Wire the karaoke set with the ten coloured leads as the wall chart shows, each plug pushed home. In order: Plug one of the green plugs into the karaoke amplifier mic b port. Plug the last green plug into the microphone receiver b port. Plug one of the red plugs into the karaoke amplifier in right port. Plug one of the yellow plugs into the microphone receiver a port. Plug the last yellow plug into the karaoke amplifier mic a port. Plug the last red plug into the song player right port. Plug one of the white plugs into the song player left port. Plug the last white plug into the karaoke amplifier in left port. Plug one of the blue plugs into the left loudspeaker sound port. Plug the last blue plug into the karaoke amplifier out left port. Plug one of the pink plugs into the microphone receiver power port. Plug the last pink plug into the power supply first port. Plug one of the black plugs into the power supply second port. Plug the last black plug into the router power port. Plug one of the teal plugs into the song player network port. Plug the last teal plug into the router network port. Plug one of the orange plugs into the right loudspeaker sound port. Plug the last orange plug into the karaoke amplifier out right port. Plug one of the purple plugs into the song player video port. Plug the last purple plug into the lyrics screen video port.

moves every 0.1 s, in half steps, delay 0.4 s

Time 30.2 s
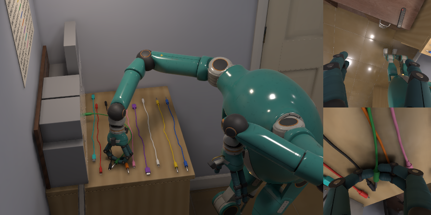C535 R454825610500599483594495466007t500486628i512509628m488510630e482747686 L554761512500600500458500591126t500575645i512426647m488426647e619725483

Rt500522484
R501500503
R501482503e500486500
R497456505502510501500i500482489m500478486e503470506
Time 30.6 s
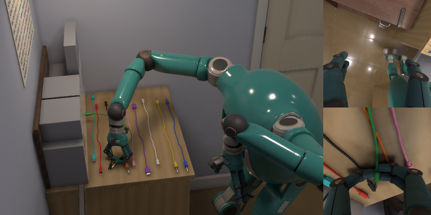C535 R454825610500599483594495466005t500487628i512509628m488510630e482747686 L554761512500600500458500591126t500575645i512426647m488426647e619725483

R493430514501526503500t500520486i500484491m500480488e509460518
R485422528502540501500t500517489i500486493m500483491e513460527
R482422543502550501500e516462533
R475432555502556501500e519464537
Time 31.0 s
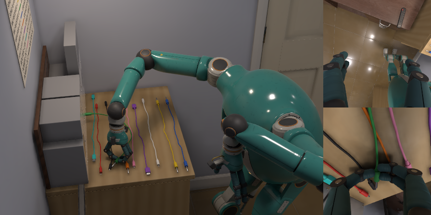C535 R454823611500599484594494465005t500488628i512509629m488510630e482746686 L554761512501600500458500591126t500575645i512426647m488426647e619725483

R468446565502556501500e518468534
R462458568503556499500
R456464570503556499500
R456472567504552500500
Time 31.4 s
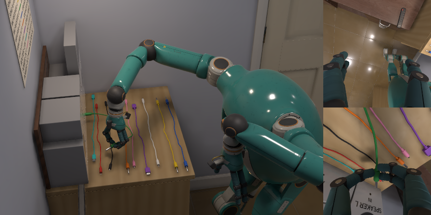C535 R451806618493599486578497438005t500487629i512508630m488510631e484737692 L554761512500600500458500591126t500575645i512426647m488426647e619725483

R453474563504546502500
R458480550502534501500
R467488537503524499500
R477494522503514499500
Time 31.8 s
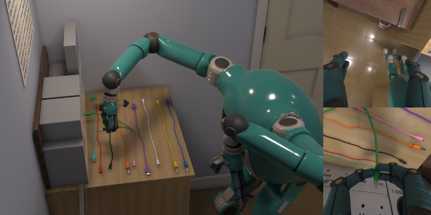C535 R442797633488599492545498411005t500487629i512508630m488510631e488732699 L554761512500600500458500591126t500575645i512426647m488426647e619725483

hold
hold
hold
hold
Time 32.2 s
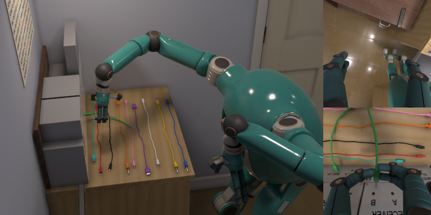C535 R434793643487599497523500403005t500487629i512508630m488510631e490731701 L554761512500600500458500591126t500575645i512426647m488426647e619725483

hold
R497500501
R495498502
R493496501500498500500
R493496501500496500500
R493496501500496500500
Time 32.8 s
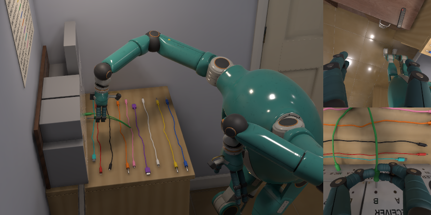C535 R433793643487599497522500402005t500487629i512508630m488510631e489731701 L554761512500600500458500591126t500575645i512426647m488426647e619725483

R493498501
R491498500
R491500500
R490500497
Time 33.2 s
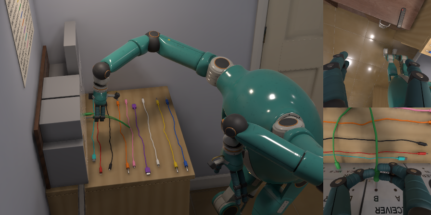C535 R432793643487599497524500403005t500487629i512508630m488510631e489731700 L554761512500600500458500591126t500575645i512426647m488426647e619725483

R490500497
R489500499
R489500499
R489500499
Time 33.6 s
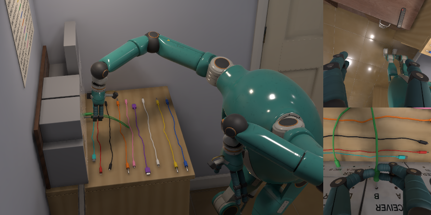C535 R430792643487599497524500403005t500487629i512508630m488510631e488732699 L554761512500600500458500591126t500575645i512426647m488426647e619725483

R489502499
R488500498
R486500497t500520486i500484490m500481488
R485502499t500522484i500483489m500479487
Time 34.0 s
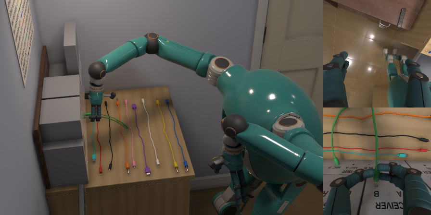C535 R427792643487599497524500403005t500487629i512508630m488510631e488732698 L554761512500600500458500591126t500575645i512426647m488426647e619725483

R488502498t500524481i500481487m500478485
R485500499500500500500e493496487
R483500498m500477485e494496486
R480500496e494500486
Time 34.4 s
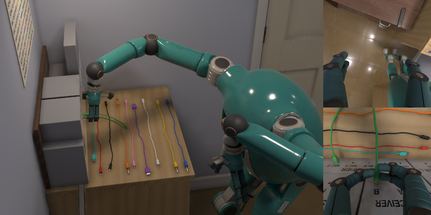C535 R425792642487599497524500403005t500487629i512508630m488510631e487733696 L554761512500600500458500591126t500575645i512426647m488426647e619725483

R480502496e494502486
R481502497
R481502497
R483502498
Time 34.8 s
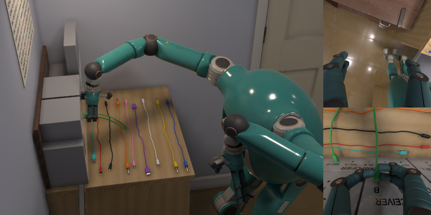C535 R424792642488599497525500403004t500487629i512508630m488510631e486732694 L554761512500600500458500591126t500575645i512426647m488426647e619725483

hold
hold
R489502499
R493502501t500518487i500487492m500484490
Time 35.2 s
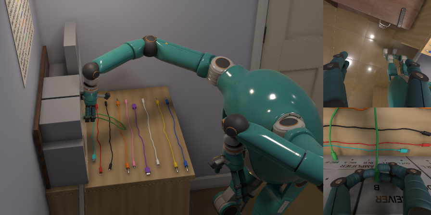C535 R422792642488599497525500403004t500487629i512508630m488510631e485733692 L554761512500600500458500591126t500575645i512426647m488426647e619725483

Rt500505496i500499498m500497496
R494500499t500496500i500508501m500506499
R498484499t500494500i500509500m500507499
R511468497t500494501i500509501m500507500
R536464478503500499500t500497500i500504500m500504500
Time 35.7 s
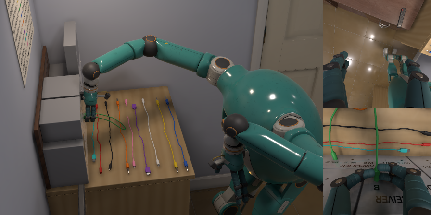C535 R422792642487599497524500403004t500487629i512508630m488510631e485733692 L554761512500600500458500591126t500575645i512426647m488426647e619725483

R554474454506500501500t500497500i500503500m500503500
R555500425509500500500i500502500m500502500
R544528403511500501500t500498500m500502500e482498436
R530552396512500502500e475510414
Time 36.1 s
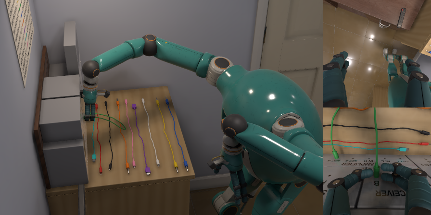C535 R422789641487599497525500403017t500482629i512516630m488516630e486731693 L554761512500600500458500591126t500575645i512426647m488426647e619725483

R518566397512500502500e475522401
R516574402511500501500
R516570406511500501500
R517566416
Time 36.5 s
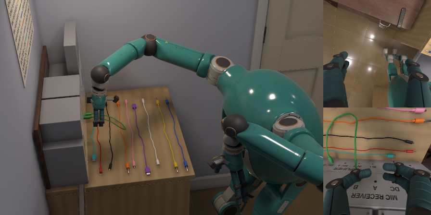C535 R433788627486599503524507403023t500480629i512519630m488519630e484729686 L554761512500600500458500591126t500575645i512426647m488426647e619725483

R516554431504500502500
R515540451
R511530467
R504516484
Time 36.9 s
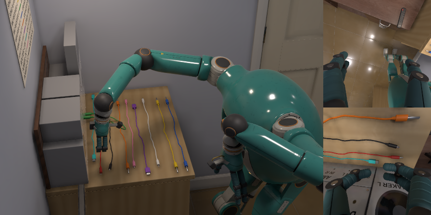C535 R437803606485598513524516404024t500479629i512520630m488520630e480736664 L554761512500600500458500591126t500575645i512426647m488426647e619725483

hold
hold
hold
hold
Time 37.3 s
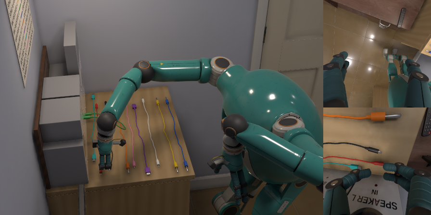C535 R440812595484598514524518405024t500479629i512520630m488520630e480742653 L554761512500600500458500591126t500575645i512426647m488426647e619725483

R495508509500502500500
R488518519500504500500
R481524528500508500500e498508512
R477528531500508500500e498510512
R481532524500506500500e500512509
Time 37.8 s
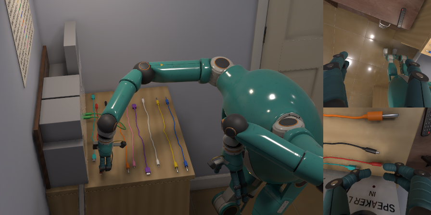C535 R440813594484598514524518405024t500479629i512520630m488520630e480742652 L554761512500600500458500591126t500575645i512426647m488426647e619725483

R490534515500504500500
R494528506
R499522502
R500512500
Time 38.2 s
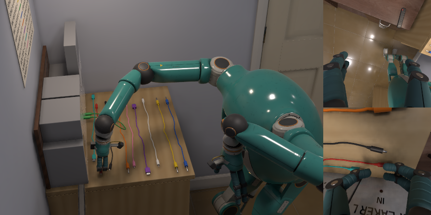C535 R437818599485598515519518403024t500479629i512520630m488520630e480744655 L554761512500600500458500591126t500575645i512426647m488426647e619725483

R502508501m500501501
R509508496i500502502
R517508489m500502502
R528508481i500503502
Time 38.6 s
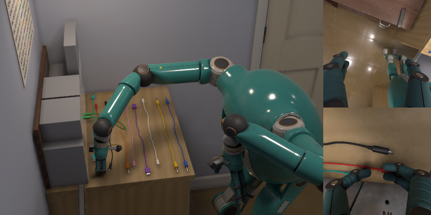C535 R435823601485598515517517403023t500479629i512519630m488519630e480747655 L554761512500600500458500591126t500575645i512426647m488426647e619725483

R535506476m500505504
R540506471i500503502
R537506472i500504502m500506505
R534506475m500507505
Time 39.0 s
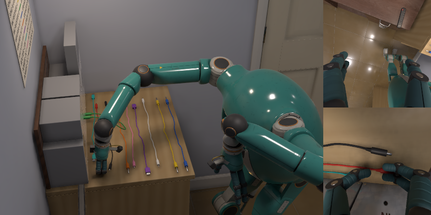C535 R436824600485598514517517403022t500479629i512519630m488517628e480747655 L554761512500600500458500591126t500575645i512426647m488426647e619725483

R528508481
R518508487m500508504
R509506496m500508504
R505494498501496498500i500504501m500508504
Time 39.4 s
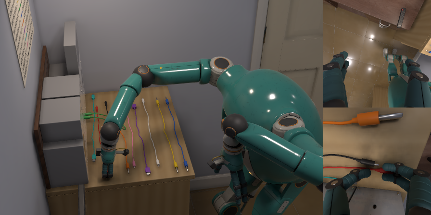C535 R443823595485598515517517403022t500479629i512519630m488517629e480747653 L554761512500600500458500591126t500575645i512426647m488426647e619725483

R503480499498492499500m500508504
R500474500497476501500i500502501
R499474502496460500500i500499500m500499499e498478526
R501478503495450497500i500497499m500496497e498478533
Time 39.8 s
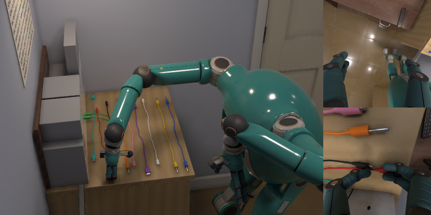C535 R447823593484598515517517403023t500479629i512520631m488518630e480747651 L554761512500600500458500591126t500575645i512426647m488426647e619725483

R501480503492444498500m500495497
R501480503492440498500
R501482503493440496500
R501482498494440494500
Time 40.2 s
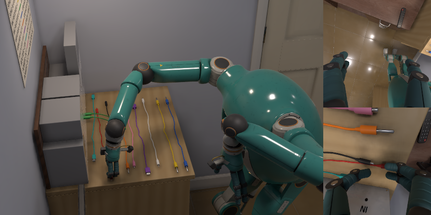C535 R447819593483598510534515407028t500479629i512523632m488525633e480744655 L554761512500600500458500591126t500575645i512426647m488426647e619725483

R502486496494440494500
R504488493495440493500
R506494489495440493500e499504502
R505502487497440494500
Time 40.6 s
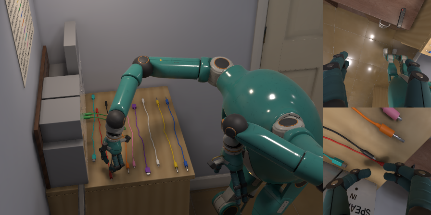C535 R447814593484599497571509430024t500479629i512520631m488521631e479741664 L554761512500600500458500591126t500575645i512426647m488426647e619725483

R505508487499442493500
R503514490499448493500
R501514494498454495500
R502514496500464496500
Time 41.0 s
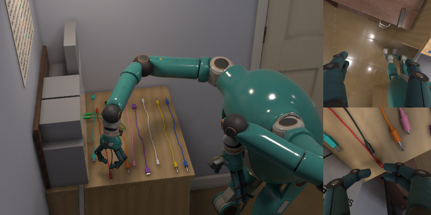C535 R448812591493599487594502467024t500479629i512520631m488521631e479743667 L554761512500600500458500591126t500575645i512426647m488426647e619725483

R500510500499476497500
R500506500498488499500
R500502500500496500500
hold
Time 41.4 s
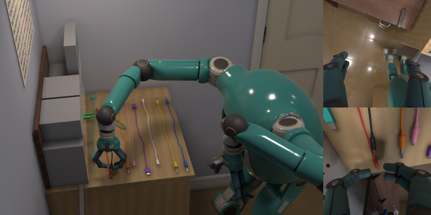C535 R449814589505599485600496506024t500479629i512520631m488521631e479747664 L554761512500600500458500591126t500575645i512426647m488426647e619725483

hold
hold
R496516498500496500500
R495530497500492500500
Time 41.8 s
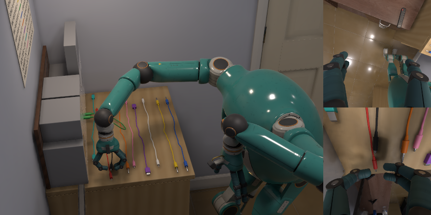C535 R450816589508599485598495518024t500479629i512520631m488521631e479748663 L554761512500600500458500591126t500575645i512426647m488426647e619725483

R495542497500490500500
R495542497500492500500t500502500i500496500m500496500
R498538499t500503500i500495500m500495500e501514489
R499526502t500503500i500495500m500495500
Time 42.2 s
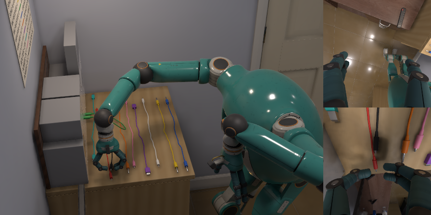C535 R449817588508599485598495519024t500479629i512520631m488521631e479749662 L554761512500600500458500591126t500575645i512426647m488426647e619725483

Rt500503500i500496501m500495500
R501516503t500503501i500496502m500495500
Ri500497502m500495500
Rt500503501i500497502m500495500
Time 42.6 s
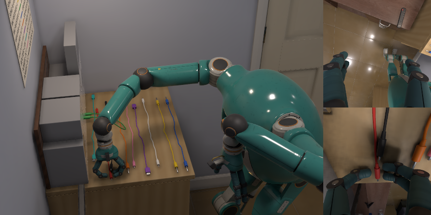C535 R448825588509599486597494524020t500480629i512517630m488518631e479753660 L554761512500600500458500591126t500575645i512426647m488426647e619725483

Rt500503501i500497502m500495500
Rt500503501i500497502m500495500
Rt500498501i500497502m500500499
Rt500507496i500496498m500493495
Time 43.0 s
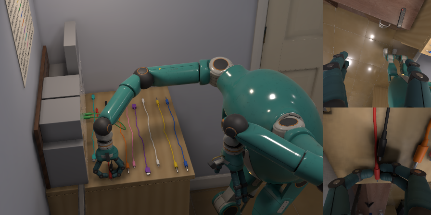C535 R448825588508599486597495524012t500484628i512513629m488512631e479753660 L554761512500600500458500591126t500575645i512426647m488426647e619725483

Rt500516490i500489494m500486490
Rt500522484i500484491m500481487
Rt500521486i500485492
Ri500484492m500481489
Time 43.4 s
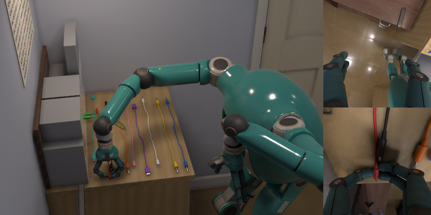C535 R448825588508599486597495524008t500485629i512511629m488509631e479753660 L554761512500600500458500591126t500575645i512426647m488426647e619725483

hold
Rt500521485m500481488
hold
hold
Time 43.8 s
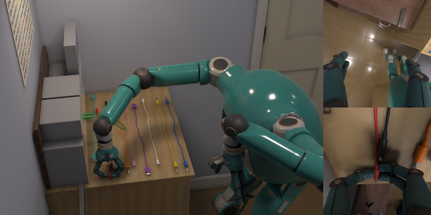C535 R448825588509599486597495524004t500487627i512509627m488508629e479753660 L554761512500600500458500591126t500575645i512426647m488426647e619725483

R501494503
R505472503
R523444503499502502500t500520485m500482488
R548428507499504502500t500517488i500487492m500484490
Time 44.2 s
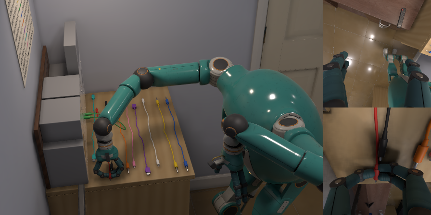C535 R448825588509599486597495524004t500487628i512509628m488508630e479753659 L554761512500600500458500591126t500575645i512426647m488426647e619725483

R575424512500506500500t500515490i500488494m500486492e502446551
R594428516498508499500t500516489i500488493m500485491e506444553
R605436515498508499500t500518486i500486491m500483489
R612442514500508500500t500520484i500484489m500482488
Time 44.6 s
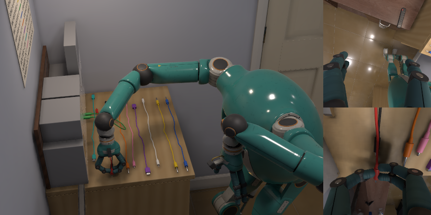C535 R452817589508599486597496523004t500488628i512509629m488508630e479750662 L554761512500600500458500591126t500575645i512426647m488426647e619725483

R619456515501508498500t500521483i500483488m500481487
R621460514500508500500e508466523
R623464511500508500500e508462506
R622462508501508498500e506464494
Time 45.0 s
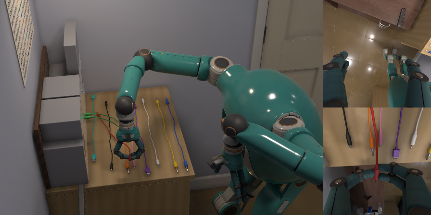C535 R472803592506599485598497518004t500488628i512509629m488508630e480739673 L554761512500600500458500591126t500575645i512426647m488426647e619725483

R609442503499508497500e509458487
R592420501501508498500e512446481
R570398501500508500500
R551388502500508500500
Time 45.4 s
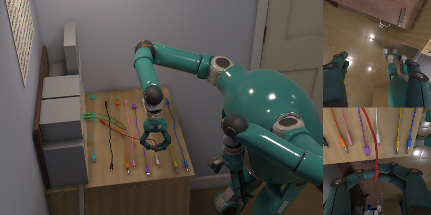C535 R498794596503599485599499512004t500488628i512509629m488508630e482731678 L554761512500600500458500591126t500575645i512426647m488426647e619725483

R537380504500508500500
R529380504501508498500e528440494
R526388502e530442495
R521402502500502500500
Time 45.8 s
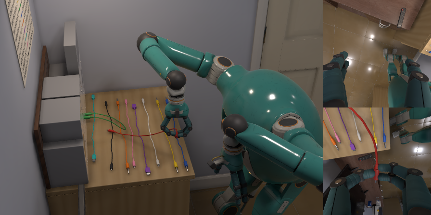C535 R516776597501599484600500505004t500488628i512509629m488508630e485720674 L554761512500600500458500591126t500575645i512426647m488426647e619725483

R516424504
R512446504
R506470501t500518486i500485490m500484490
R497490496t500515489i500488492m500486493
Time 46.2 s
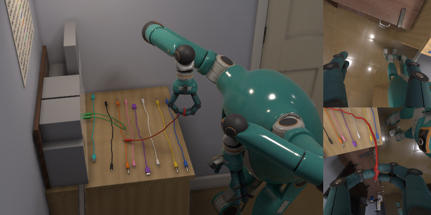C535 R522751598500599484600500501004t500488628i512509629m488508630e491707674 L554761512500600500458500591126t500575645i512426647m488426647e619725483

R476502490m500487493
R450504478500502500500e494508490
R425504467501504498500e490514485
R405504461501506498500e486520479
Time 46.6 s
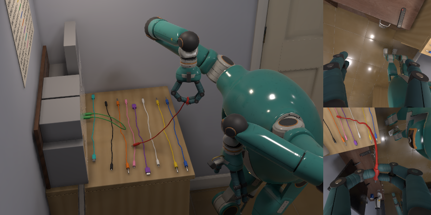C535 R524741598500599484600500500004t500488628i512509629m488508630e493702673 L554761512500600500458500591126t500575645i512426647m488426647e619725483

R391510458499514493500e484526475
R385516457498524487500t500517487i500486490m500485491e484528475
R383530470497530485500t500519485i500484489m500483490e482534483
R386544485497532485500t500521483i500483487m500482488e480540494
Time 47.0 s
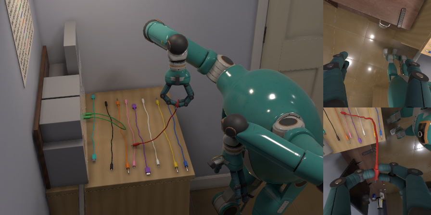C535 R512741593501599485600499499004t500487629i512509629m488508631e492704671 L554761512500600500458500591126t500575645i512426647m488426647e619725483

R396562513495534484500e479548523
R412576537493536483500e482550551
R426584558491538482500t500520484i500484488m500483489e488552578
R439586572489538483500t500517488i500486491m500485492e495552590
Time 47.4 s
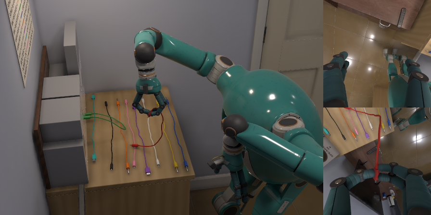C535 R488746585508598483597488481004t500488628i512509629m488508630e488711666 L554761512500600500458500591126t500575645i512426647m488426647e619725483

R444584581487540482500t500515489i500488492m500487493e505548598
R448582586487540482500e513546595
R450580587486540484500e523538594
R449582588485540485500
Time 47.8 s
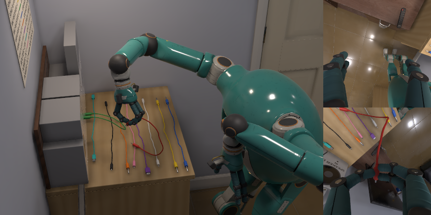C535 R470762593516595474586474457004t500488628i512509629m488508630e484721674 L554761512500600500458500591126t500575645i512426647m488426647e619725483

R447578587482538486500
R447580587482538486500
R444576588482538491500
R442576589484536492500e526522545
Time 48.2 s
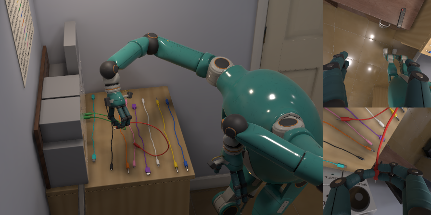C535 R459780611518589459565458437004t500488628i512509629m488508631e487731695 L554761512500600500458500591126t500575645i512426647m488426647e619725483

R440574584483534493500e520520531
R437572580485532494500t500517489i500487493m500484491
R442564571487526495500
R450552555488520496500
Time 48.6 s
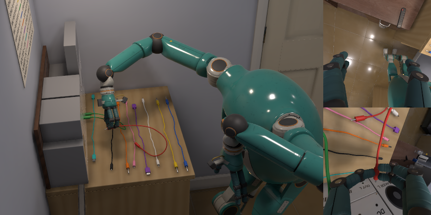C535 R447797629512581443541443429004t500488628i512509629m488508631e493739711 L554761512500600500458500591126t500575645i512426647m488426647e619725483

R470530532494512499500
R488510510
Rt500519486i500484491m500481488
R500500500t500521484i500482489m500480487
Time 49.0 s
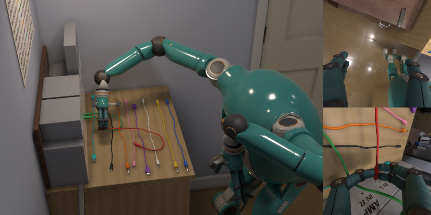C535 R433811644503573432522433429004t500488629i512509630m488508631e496745715 L554761512500600500458500591126t500575645i512426647m488426647e619725483

Rt500523481i500481487m500478485
hold
R494504503498502499500
R481512510496506498500t500524481i500481487
